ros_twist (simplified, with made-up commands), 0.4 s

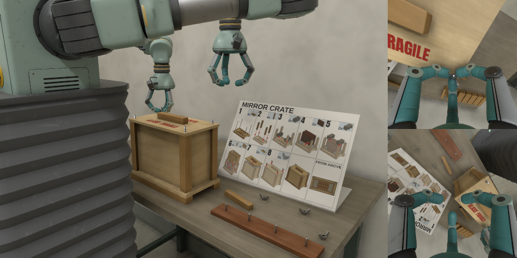R 456 -219 1159, 0 0 -100, -34 94 0, 37, tips 0 -26 133, 23 13 133, -23 13 133. L 487 114 1027, -1 1 -100, -80 60 1, 10, tips 0 15 133, 10 -5 132, -10 -5 132. Base. Camera -227 -738 1261, 70 67 -26, 69 -72 -1

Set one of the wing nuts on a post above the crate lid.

right_twist: {linear: {x: 0.000, y: 0.000, z: 0.000}, angular: {x: 0.00, y: 0.00, z: 0.00}}
right_gripper: {position: 0.030}
right_thumb: {thumb_x: 0.000, thumb_y: 0.008, thumb_z: -0.003}
right_index: {index_x: -0.012, index_y: -0.005, index_z: -0.004}
right_middle: {middle_x: 0.012, middle_y: -0.005, middle_z: -0.004}
left_twist: {linear: {x: 0.000, y: 0.000, z: 0.000}, angular: {x: 0.00, y: 0.00, z: 0.00}}
left_gripper: {position: 0.012}
left_thumb: {thumb_x: 0.000, thumb_y: 0.016, thumb_z: 0.006}
left_index: {index_x: 0.009, index_y: -0.009, index_z: 0.006}
left_middle: {middle_x: -0.012, middle_y: -0.005, middle_z: 0.005}
cmd_vel: {linear: {x: 0.000, y: 0.000}, angular: {z: 0.000}}
